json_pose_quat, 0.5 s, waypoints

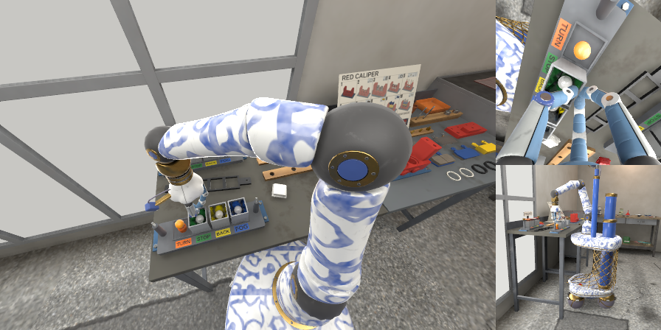R 259 309 945, -7 -4 -100, 97 24 -7, 0, tips 0 -8 147, 5 5 146, -6 5 146. Base. Head 0 50. Camera 17 151 1440, 64 0 -77, 0 -100 0
{"arm": {"position": [0.259, 0.309, 0.945], "rotation": [0.016, -0.617, -0.786, 0.035], "gripper": 0.000, "thumb": [0.000, -0.008, 0.147], "index": [0.005, 0.005, 0.146], "middle": [-0.006, 0.005, 0.146]}, "base": [0.000, 0.000, 0.000], "head": [0.002, 0.874]}

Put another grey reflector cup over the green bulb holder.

{"arm": {"position": [0.261, 0.308, 0.944], "rotation": [0.021, -0.613, -0.789, 0.036], "thumb": [0.000, -0.003, 0.145], "index": [0.000, 0.002, 0.143], "middle": [0.000, 0.002, 0.143]}}
